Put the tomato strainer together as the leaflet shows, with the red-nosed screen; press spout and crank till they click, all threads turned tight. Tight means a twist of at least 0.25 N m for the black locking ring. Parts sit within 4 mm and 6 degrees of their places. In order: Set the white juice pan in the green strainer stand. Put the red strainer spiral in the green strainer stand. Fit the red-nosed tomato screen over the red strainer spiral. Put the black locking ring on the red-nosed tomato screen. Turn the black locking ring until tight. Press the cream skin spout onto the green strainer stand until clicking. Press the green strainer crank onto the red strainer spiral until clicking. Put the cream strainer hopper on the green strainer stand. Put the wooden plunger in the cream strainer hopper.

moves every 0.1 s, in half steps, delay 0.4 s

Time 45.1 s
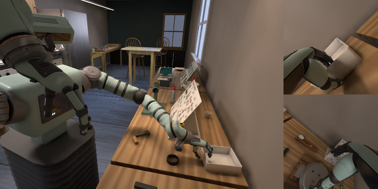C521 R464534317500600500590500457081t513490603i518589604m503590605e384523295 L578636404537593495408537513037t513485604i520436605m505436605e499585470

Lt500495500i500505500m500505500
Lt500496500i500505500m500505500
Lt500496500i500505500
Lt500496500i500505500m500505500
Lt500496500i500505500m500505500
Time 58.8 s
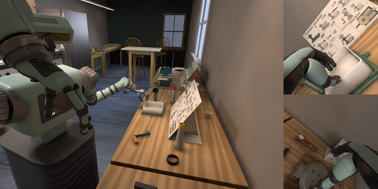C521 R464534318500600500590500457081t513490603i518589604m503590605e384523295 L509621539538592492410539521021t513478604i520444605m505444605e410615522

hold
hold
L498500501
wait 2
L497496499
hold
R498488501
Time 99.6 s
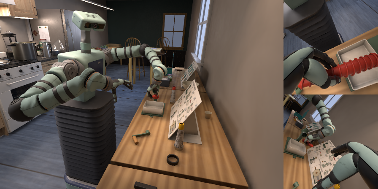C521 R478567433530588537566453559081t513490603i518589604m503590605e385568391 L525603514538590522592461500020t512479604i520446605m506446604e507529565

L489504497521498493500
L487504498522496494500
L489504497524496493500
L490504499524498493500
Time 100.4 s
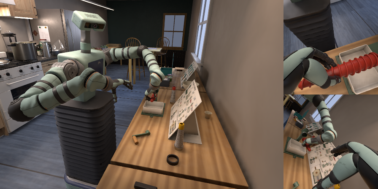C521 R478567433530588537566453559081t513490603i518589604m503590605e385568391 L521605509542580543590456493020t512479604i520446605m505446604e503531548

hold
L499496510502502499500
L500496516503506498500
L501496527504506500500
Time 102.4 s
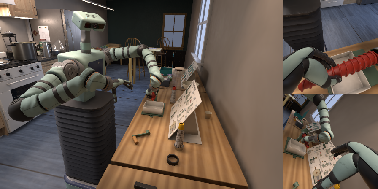C521 R478567433530588537566453559081t513490603i518589604m503590605e385568391 L524606521545572553588455486020t514479604i520446605m505447604e503529551

L502498524
L501496522t502473490m500509497
L499496519
hold
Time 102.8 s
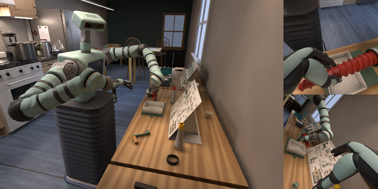C521 R478567433530588537566453559081t513490603i518589604m503590605e385568391 L525605524546572553588455486020t514479604i520446605m505447604e504528553

hold
hold
L497498506502502499500
L497500511502504499500
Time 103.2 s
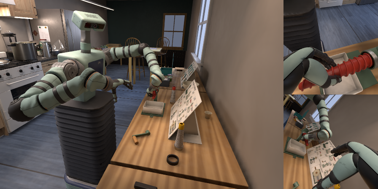C521 R478567433530588537566453559081t513490603i518589604m503590605e385568391 L526605528546571553588455486020t513479604i520446605m506446605e505527557

L497500515502506499500
L496500518503506501500
L500498521
L502498524500500500500
L504498528
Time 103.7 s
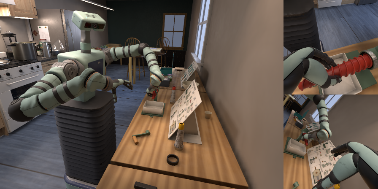C521 R478567433530588537566453559081t513490603i518589604m503590605e385568391 L526606529546571553588454484020t513479604i520446605m506446605e505527557

L504496532
L505496534
L504496532
L503496526
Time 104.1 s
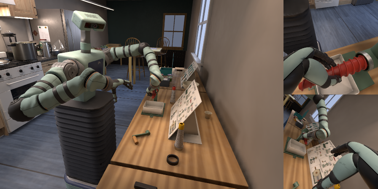C521 R478567433530588537566453559081t513490603i518589604m503590605e385568391 L526606533548571552587455481020t513479604i520446605m506446605e505526560

L503496521
L503498517
L501498513
hold
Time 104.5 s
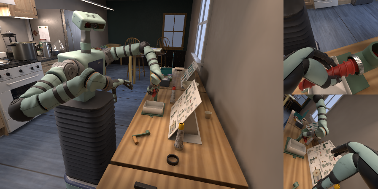C521 R478567433530588537566453559081t513490603i518589604m503590605e385568391 L528606540548571552587455481020t513479604i520446605m506446605e506525566

hold
hold
Lt502479493i499510496m499508497
Lt501493498i500504499m500503499
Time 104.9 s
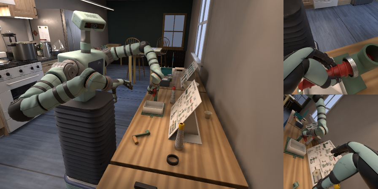C521 R478567433530588537566453559081t513490603i518589604m503590605e385568391 L528606543548571552587455481020t513479604i520446605m506446605e506524568

Lt500501500i500499500m500499500
Lt500501500i500499500
Lt501501500i500498500m500498500
L500498504t501502500i500498500m500498500
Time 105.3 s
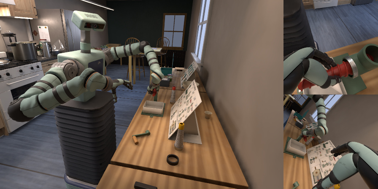C521 R478567433530588537566453559081t513490603i518589604m503590605e385568391 L528606543548571552587455481021t512479604i520445605m505446605e506524568

Lt501505500i500494500m500494500
Lt500509500i500488500m500489500
Lt500507500i500491500
hold
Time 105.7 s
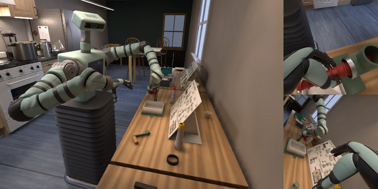C521 R478567433530588537566453559081t513490603i518589604m503590605e385568391 L528606544548571552587455481026t512481604i520443605m505444605e506524569

hold
hold
L497496502
L494492497
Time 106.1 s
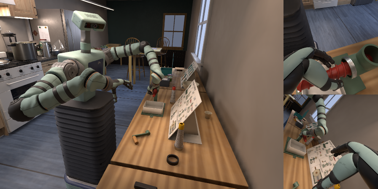C521 R478567433530588537566453559081t513490603i518589604m503590605e385568391 L529606544548571552587455481043t512489604i520433606m506433605e506524568

L490484490
L479472480
L473462472
L474460474
L478466481
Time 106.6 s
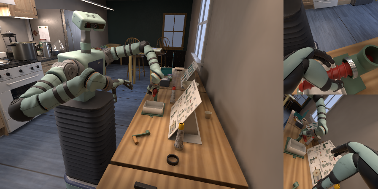C521 R478567433530588537566453559081t513490603i518589604m503590605e385568391 L528605543548571552587455481045t512490604i520432606m506432605e506524568

L486480492
L495494498
hold
L499498503
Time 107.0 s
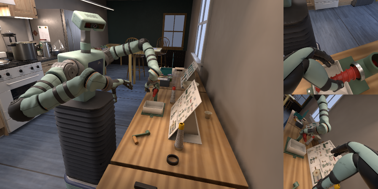C521 R478567433530588537566453559081t513490603i518589604m503590605e385568391 L523598537548570552587455481045t512490604i520432606m506432605e504519565

L497494502
L493482495496498500500
L487468489488494500500
L484462484475484496500
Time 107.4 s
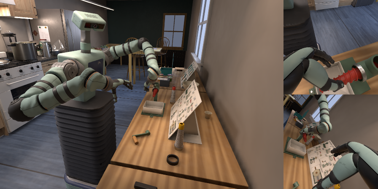C521 R478567433530588537566453559081t513490603i518589604m503590605e385568391 L522597536548571552587455481045t512490604i520432606m506432605e504518565

L481466483463474496500
L486476492458470499500
L492486502456468500500
L497490511456466500500
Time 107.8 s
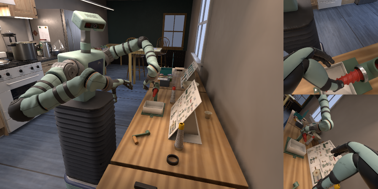C521 R478567433530588537566453559081t513490603i518589604m503590605e385568391 L520592533546574549587453488045t512490604i520432606m506432605e503516566

L499492519456466504500
L500492528457466508500
L499490535457466508500
L500486546458468510500
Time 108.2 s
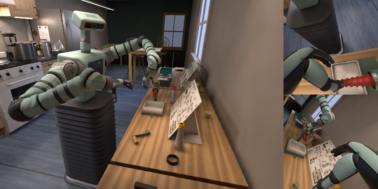C521 R478567433530588537566453559081t513490603i518589604m503590605e385568391 L517588531539585536586452518045t513490604i520432606m506432605e504516583

L501480555457470513500
L501468566457470513500
L497458573461474513500
L494460559477486508500
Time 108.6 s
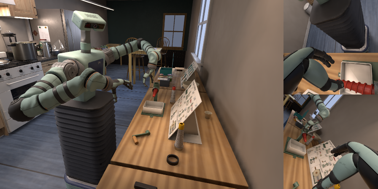C521 R478567433530588537566453559081t513490603i518589604m503590605e385568391 L517586536528595512576471557045t513490604i520432606m506432605e500521605

L493470536490496503500
L494482515
hold
hold
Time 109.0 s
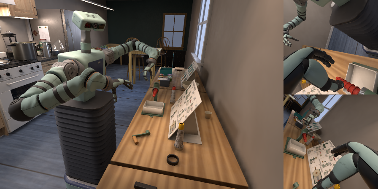C521 R478567433530588537566453559081t513490603i518589604m503590605e385568391 L516579550519597487564498577045t513490604i520432606m506432605e485525628

L498498501
hold
hold
Ri501500500m501500500
